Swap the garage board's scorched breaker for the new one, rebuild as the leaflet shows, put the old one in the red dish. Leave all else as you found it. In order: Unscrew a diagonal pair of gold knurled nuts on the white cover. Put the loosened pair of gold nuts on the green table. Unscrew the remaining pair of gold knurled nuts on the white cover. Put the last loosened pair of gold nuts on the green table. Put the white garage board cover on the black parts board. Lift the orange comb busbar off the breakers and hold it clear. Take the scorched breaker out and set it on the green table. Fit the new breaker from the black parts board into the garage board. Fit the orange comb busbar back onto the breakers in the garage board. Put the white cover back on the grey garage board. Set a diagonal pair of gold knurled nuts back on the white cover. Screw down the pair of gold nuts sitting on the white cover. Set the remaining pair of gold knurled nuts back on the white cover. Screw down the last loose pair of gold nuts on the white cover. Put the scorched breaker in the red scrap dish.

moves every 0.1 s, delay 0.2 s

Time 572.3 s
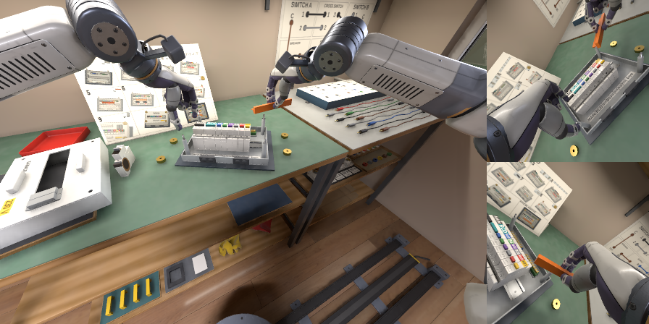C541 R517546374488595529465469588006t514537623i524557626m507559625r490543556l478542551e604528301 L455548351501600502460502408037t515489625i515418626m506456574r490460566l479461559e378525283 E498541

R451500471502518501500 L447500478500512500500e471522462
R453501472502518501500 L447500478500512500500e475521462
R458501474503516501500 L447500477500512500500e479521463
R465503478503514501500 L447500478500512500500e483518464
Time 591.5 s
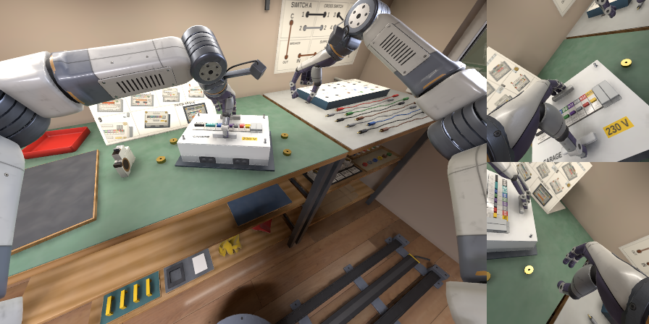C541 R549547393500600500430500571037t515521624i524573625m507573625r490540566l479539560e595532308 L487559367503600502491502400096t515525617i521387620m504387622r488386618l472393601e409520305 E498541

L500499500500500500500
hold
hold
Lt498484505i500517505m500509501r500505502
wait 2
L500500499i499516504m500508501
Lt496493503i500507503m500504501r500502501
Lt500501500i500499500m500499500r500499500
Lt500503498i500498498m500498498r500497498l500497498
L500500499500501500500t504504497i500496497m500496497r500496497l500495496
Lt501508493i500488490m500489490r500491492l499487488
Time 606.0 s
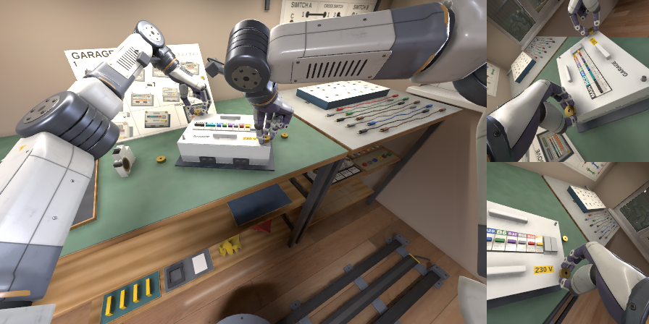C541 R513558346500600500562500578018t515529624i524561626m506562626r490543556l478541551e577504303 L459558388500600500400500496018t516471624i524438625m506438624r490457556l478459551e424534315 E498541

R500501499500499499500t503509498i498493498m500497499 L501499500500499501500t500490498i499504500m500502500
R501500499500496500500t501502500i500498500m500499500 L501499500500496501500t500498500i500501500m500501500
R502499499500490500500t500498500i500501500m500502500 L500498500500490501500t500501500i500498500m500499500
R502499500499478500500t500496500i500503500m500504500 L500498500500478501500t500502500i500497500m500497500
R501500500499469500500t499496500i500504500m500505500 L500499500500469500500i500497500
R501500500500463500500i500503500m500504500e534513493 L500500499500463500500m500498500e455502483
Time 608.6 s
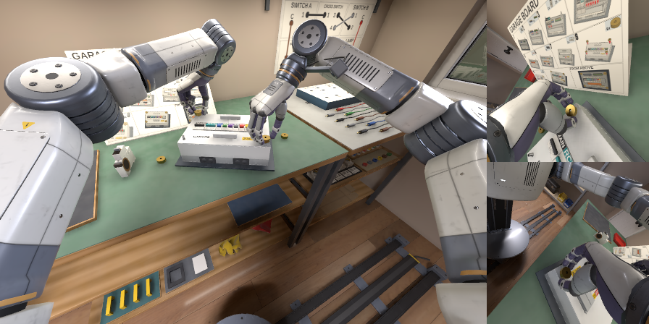C541 R514558346500600500414500450028t515526625i523568625m506568626r490540566l478539560e591537312 L459558388500600500594500467027t515474624i524432625m507432626r490460566l479461559e435522313 E498541

hold
Rt500505499i500497500m500495499 Lt500496500i500503500m500504500
R500500500500501500500t500506499i500496500m500494499 L500501501500501500500t500495500i500504500m500506500
R500499500500503500500t500506500m500497500 L500500500500502500500t500495500i500504500m500506500
R501499500500505500500t500501500i500496500m500501500 L500500500500504500500t500498500i500504500m500501499
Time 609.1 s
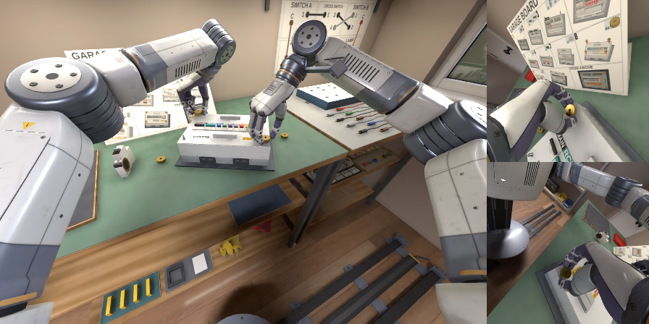C541 R514558346500600500414500450022t515529624i523566625m506566626r490540566l478539560e591537312 L459558388500600500594500467022t515472624i524434625m507434626r490460566l479461559e435522313 E498541

R501500500500511500500t500498500i500498500 L501500500500511500500i500501500m500502499e488495497
R500500500500519500500t500504498m500495498r500500499 L501500500500520500500t501492498i499503499m499505498r500500499l500500499
R500500500500536500500t501510497i499496498m500493497r500500497l501500497 L500500500500536500500t501487496i499505498m499508497r500500497l500500497
R501500501500551500500t501511498m500493498e534486475 L500500500500550499500t501486496i499506498m500508497e446499486
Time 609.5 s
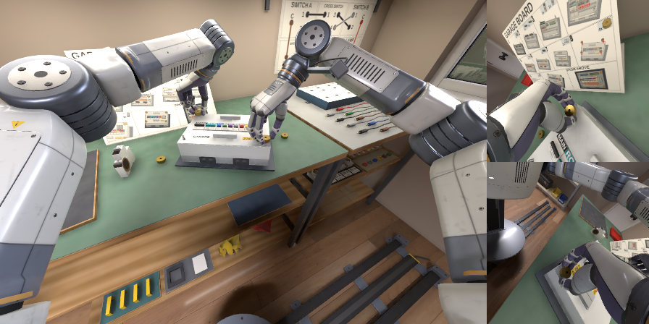C541 R514557346500600500407500464021t515529624i524565626m506566626r490540566l478539560e594537310 L459558388499600500588501453020t515471625i524436625m506435626r490460566l479461559e430521312 E498541

R501500500500555500500i499495499r500500497 L500500500500555499500t501486496i499506498m500508497r500500497
R500500500501554500500t501510497i499494498m500493498r500500497l501500497 L500500500500554500500t500486496r500500497l501499497
R500500501501553500500t501511496i499493498m500492497 L501500501500553500500e460515488
R501500501500553501500t501512496i499493498r500500497 L501500500500552500500r500500497
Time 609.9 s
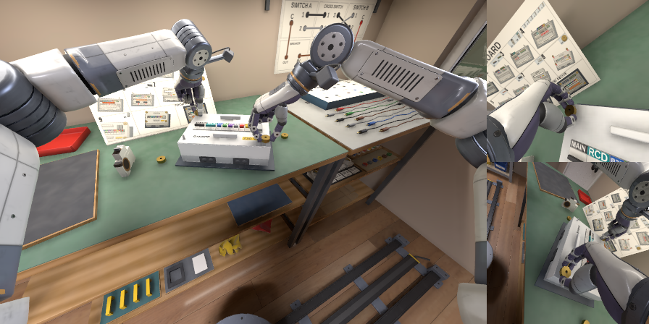C541 R514557346501600500407501536019t515531624i524565625m506565625r490540562l479539556e606530301 L459558388500600500533500406018t516470624i523437625m506437625r490460562l479461556e409523307 E498541

R501500501500553501500t500510497i499494499m500494498r500501497l500500498 L500500500500553499500r500500497l500500498
R501500501500553500500t500508498i499495499m500495498l500500498e482467497 L501500501500553499500
R501500501500553500500r500501497l500501498 L501500501500553500500
R501500501500554500500 L501500501500553500500r499499498l500499499
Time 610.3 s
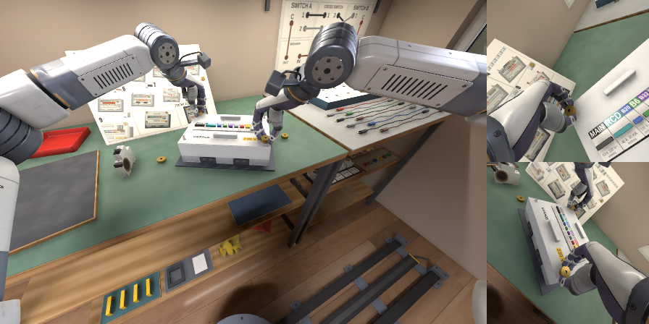C541 R514558346500600500455501590019t516531624i524565625m507565625r490540559l479539553e604518297 L459558388500600499461499408018t515470624i523437625m506437625r491460559l479460553e399531304 E498541

R502500502501553500500t499508498r500501498l500501499e459469507 L501500501500552500500
R502500501501545500500m499496499l500501499 L501500501501545500500
R502500501500536500500t499511497r500501499 L502500500501536500500t499485496m500506498r500498499l500499499
R502500501499530500500t499513496m500496499r499501499l500501499 L502500500500530501500
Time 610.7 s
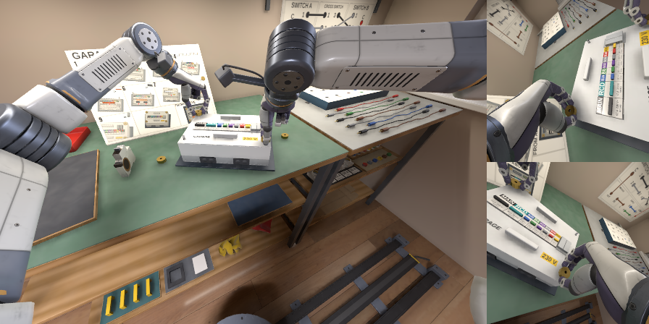C541 R514558346500600501525499597019t516529624i524564625m506563625r490541557l478541552e589506300 L459558388500600500410500456018t516470624i523437625m506437625r490459557l479459552e407537310 E498541

R502500501500528500500t500515496i499495499r499502499e474490504 L502500501499528501500
R502500500500522500500 L502500500500522501500
L502500500500512501500t497485495r500499499
R502501501499503500500i499495498 L502500500
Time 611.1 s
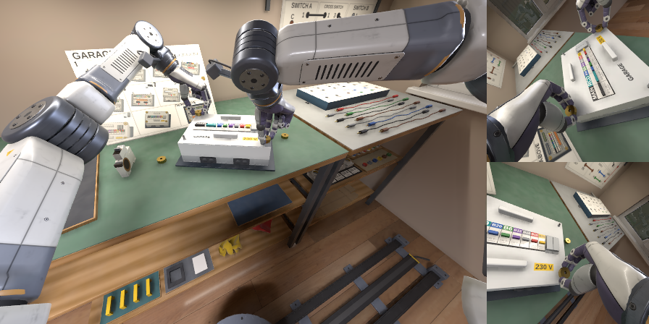C541 R514558346500600501558499582019t515529624i524564625m507563625r490543556l478542551e581503302 L459558389501600500401501490018t516470625i523437625m506438625r490458556l478458551e419536314 E498541

hold
hold
L501500501500500500500
hold
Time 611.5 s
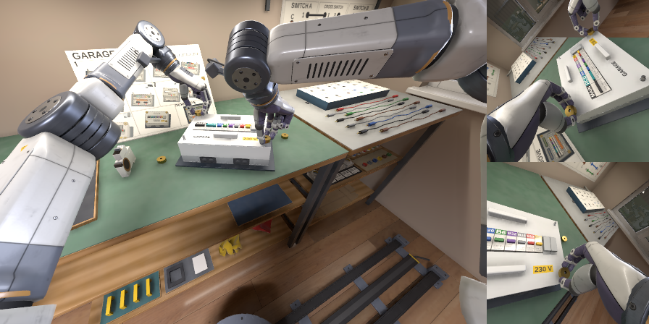C541 R514558346501600501562499578019t515529624i524563625m507563625r490543556l478542551e578502302 L459558388501600500400501496018t515470624i523437625m506437625r490457556l478458551e425534315 E498541

hold
hold
R502500501499497501500t500513496i499496499 L502500500500496502500t498488496i500504499m500505498
R501500501499492501500t500505499i500498500m500499500 L502500500499491502500t499495499i500502500m500502500
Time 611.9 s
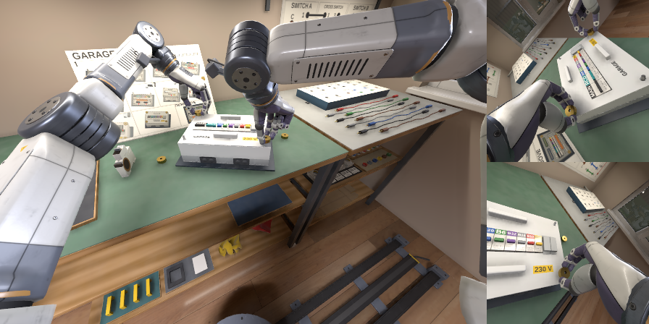C541 R514558346501600501562499578019t515529624i524564625m507563625r490543556l478542551e578502302 L459558389502600501400502497018t515470624i523437625m506437625r490457556l478458551e425534315 E498541

R501500500499480501500t500499500i500501500m500501500 L501500500499480502500t500501500i500499500m500499500
R501501500499470500500t500497500i500503500m500503500 L502500500499470502500t500503500i500497500m500497500
R501501500499463500500t499497500i500504500m500504500 L501500499500464501500t501502500i500496500m500496500
R500501500499457501500i500502500e539519492 L500500500500458500500m500497500e461498482
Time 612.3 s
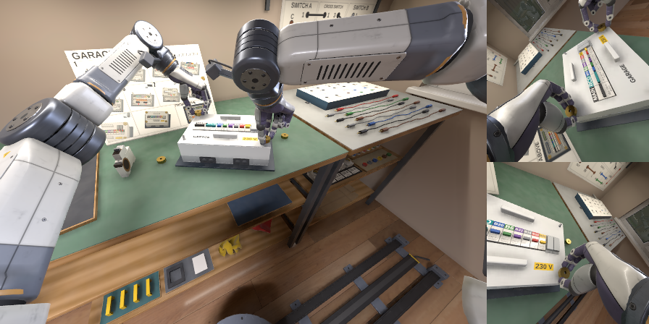C541 R514558346501600500542499591023t516527625i524565625m507564625r490543556l478542551e584505301 L459558388500600500404500471022t514473625i524436625m506436626r490457556l478458551e412537312 E498541

R500500500499451501500 L500500500500452500500i499500500
R500499499500449501500m500501500r500498504l500499503 L501500499500449500500i500501500m500498500r500502502l500501501
R500500499500448501500r500499504e534531494 L501500499501449500500i500499500r500501504l500501503
R500501500500448501500i500501500r500498507l501498506 L500500500501449499500r500503505l501503504
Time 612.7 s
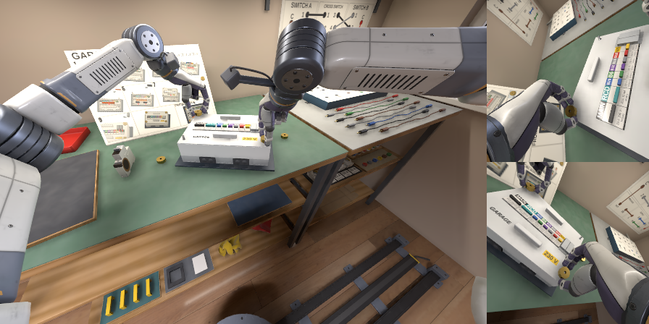C541 R514558346501600500477501597027t515525625i524567625m507567625r490543556l478541551e599514298 L459558388499600499441499419026t515474625i523434625m506433626r490458556l478459551e400535306 E498541

R500500501500447501500 L500500500500448499500r500501506l501501505
R500500501500448501500r500499504l501499504 L501500501500448500500e525478506
R500500501500448501500 L501500501500447500500r500500504l500500503
R500500500499447501500r500500502l500500502 L500499501500447500500
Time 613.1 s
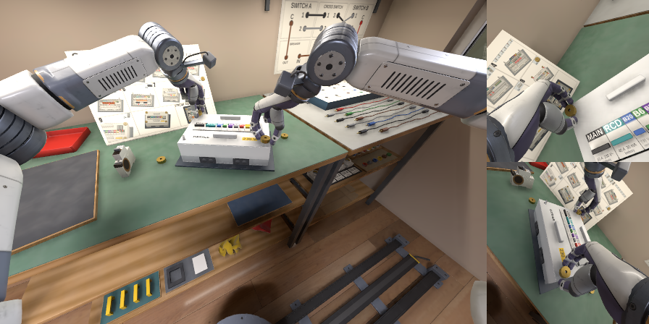C541 R514558346501600500418501557027t515525625i524568625m507568625r490541563l479539557e607527299 L459558388500600500510500401027t515474625i524432625m506432626r490460563l479461557e404527306 E498541

R499500500499446500500e478519522 L500500500500446500500r500500502l500500502e549489515
R499501501500446500500 L500500500499445500500
R500500500501445500500r500500501 L501500499499445500500
R500500500500458501500e470505518 L501501499499458500500r500500501
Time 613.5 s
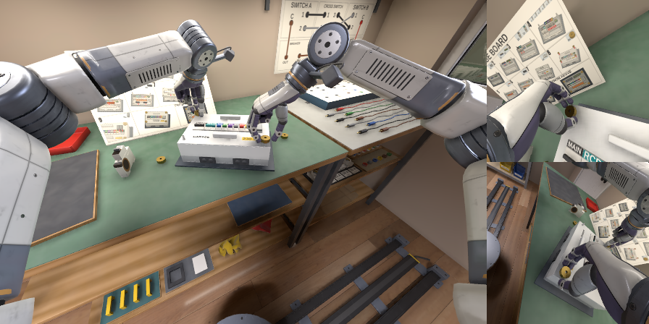C541 R514558346501600500401501485028t515525625i524568625m507568625r490541565l478539559e599535307 L459558389500600501576500435027t515474625i524432625m506432626r490460565l479461559e422522311 E498541

R500500500500480500500 L501501499499479500500
hold
hold
R500500500500500500500
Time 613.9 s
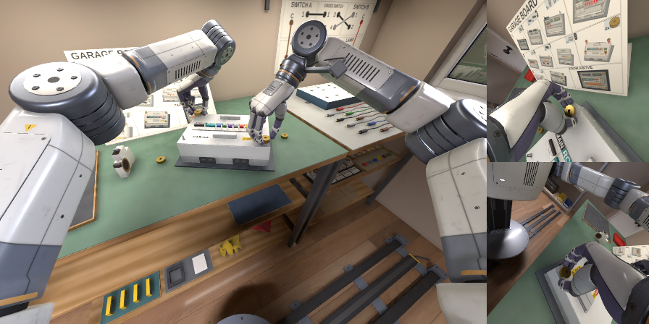C541 R514558346500600500414500450028t515525625i524568625m507568625r490540566l478539559e591537312 L459558388500600500595500468027t515474625i524432625m506432626r490460566l479461559e434523313 E498541

hold
hold
Rt500506500i500496500m500495500 L500500500500501500500t500494500i500504501m500506500
R499500500500501500500
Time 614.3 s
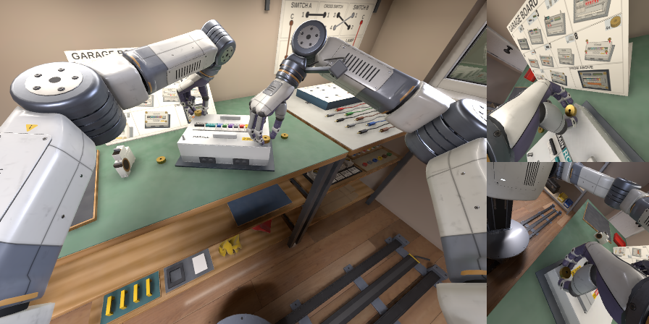C541 R514558346500600500414500449028t515525625i524568625m507568625r490540566l478539559e591537312 L459558388500600500595500468027t515474625i524432625m506432626r490460566l479461559e435523313 E498541

R500500500500503500500t500506500i500496500m500498500 L500500500500503500500i500505500m500506500
R500500500500505500500t500500499i500496500m500501499 L500500500500505500500t500500499i500507499m500501499
R500500500500511500500t500500499i500496500 L500500500500511500500t500494498i500504499m500503498r500500499
R500500501500520500500t500505499i500499500m499496499 L501500500500519500500t500488496i499505498m500506497r500500497l500500498e478496495
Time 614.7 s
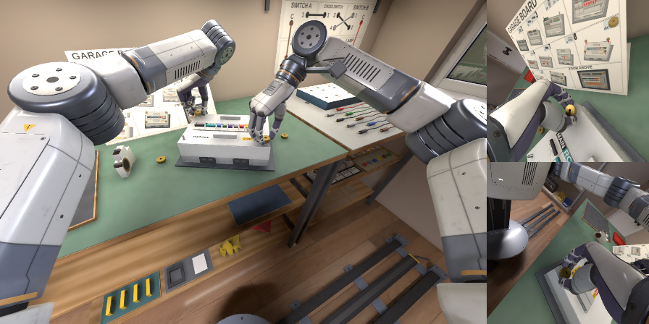C541 R514558346500600500412500453021t515529625i524564625m507566626r490540566l478539559e592537312 L459558388500600500593500464020t516471625i524436626m506436626r490460566l479461559e433523313 E498541

R501500500500536500500t501512498i499498499m499494499r500500498l501500498 L501500500500536500500t500487497l501500497
R501500500500550500500r500500497e533488475 L500500500500551500500r500500497e447498486
R500500500500555500500i499496498l501501497 L500500499500556499500i499505499r500500497l501499498
R500500500501555500500t502511497i499494498m500494498r500500497 L500500500500554499500l500500498
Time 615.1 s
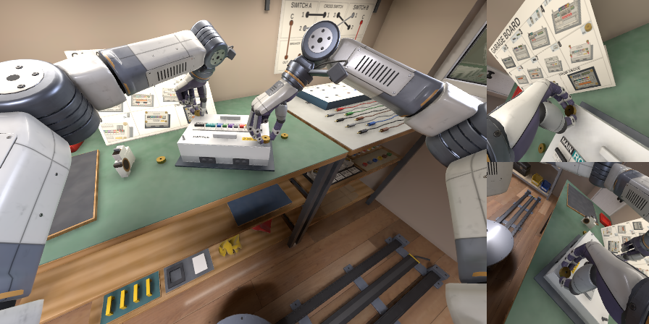C541 R514558346501600500400501498019t515531625i524565626m506565625r490540564l479539558e601534306 L459558388499600500567500425018t515470624i524437625m506437625r490460563l479461557e418522310 E498541

R500500501501553501500t501512496i499493498m500493497r500500497l501500498e512474480 L500500501500552500500t501488497i499507499m500507498r500500497l500500498e461515488
R500500501500553501500t501513496m500493497l500500498 L500500500500552500500t501486496i499507498r500500497l500500498
R500500501500552501500t501514495i498492498m500493497r500500497l500500498 L500500500500552500500t501485496i499507498l500499498
R500500501500553500500t501514496l500500498e481467498 L500500501500552499500m500508497r500499497l500499498
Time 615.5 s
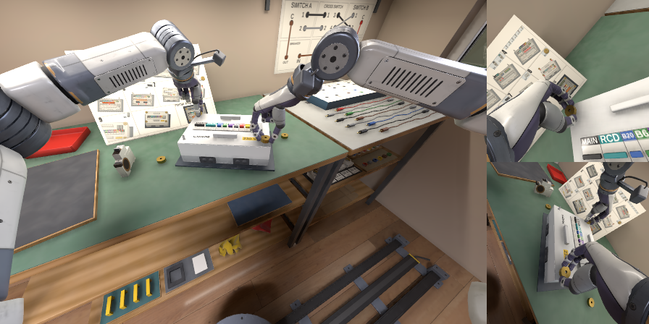C541 R514558346500600500426500568018t515531624i524564625m506564625r490540561l479540555e607524298 L459558388499600500497500400018t516469624i524437626m506436626r491460560l479460554e402528305 E498541

R501500501500553500500m500493498r500501497l500501498 L501500501500553500500l500499498
R501500501500553500500i499493498l500501498e464466505 L501500501500553500500
R501500501500553500500 L501501501500553500500t500485495r499499499l500499499
R501500501501546500500t500515496r500501498l500501498 L501500500500546500500
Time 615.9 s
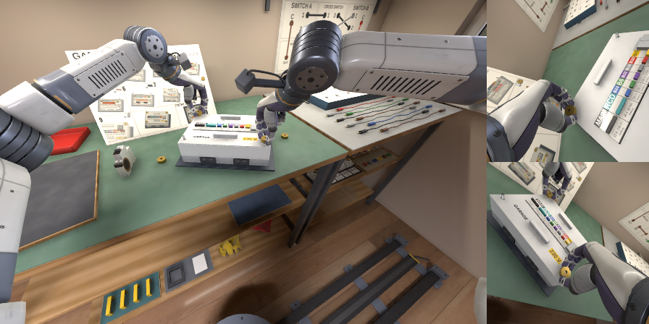C541 R514558346500600500482500598018t516531624i524564625m506564625r490541558l478540553e601514297 L459558388500600500437499422018t516470625i524437626m506437626r491459557l479459552e400535306 E498541

R501500501501536500500e467484505 L501500500500536500500
R502500501500531500500 L502500500500531501500r500498499
R502500501499529500500 L501500500500529501500
R502500501499522500500 L502500500500522501500
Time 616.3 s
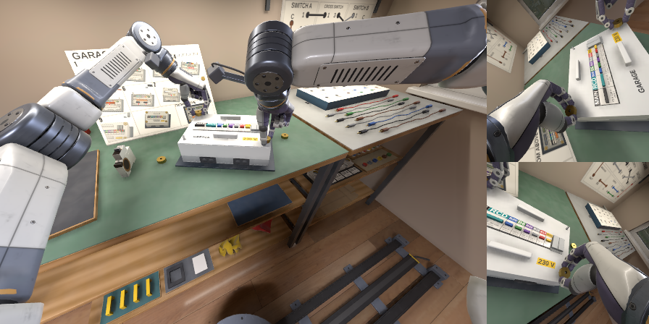C541 R514558346500600501546499589018t516530625i524563625m506563625r490542556l478542551e582503300 L459558388500600500403500477018t516470624i524437626m506437625r490458556l478458551e415537313 E498541

R502500500 L502500500500511501500
hold
R502500500500500501500
hold
